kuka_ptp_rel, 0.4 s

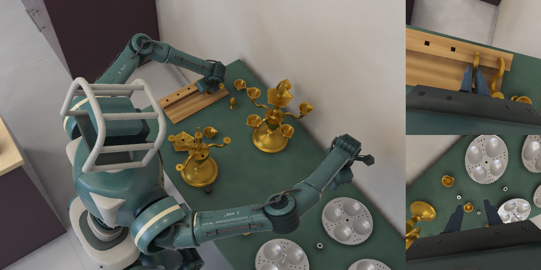R joints 110 33 -124 55 -63 83 -143, 598 -324 986, -1 -1 -100, -36 -93 1, 46. L joints 88 34 -117 74 78 -79 -45, 543 319 801, 2 40 -92, 100 -1 1, 8. Torso joints 365. Base. Camera -124 -665 2403, 29 43 -86, 83 -56 0

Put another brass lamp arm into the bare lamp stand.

R: PTP_REL {A1 0.08, A2 0.09, A3 -0.01, A4 0.18, A5 -0.03, A6 -0.03, A7 0.08}
L: PTP_REL {A1 1.51, A2 0.81, A3 0.65, A4 1.41, A5 0.45, A6 -1.66, A7 0.02}
L: GRIP(0.3)
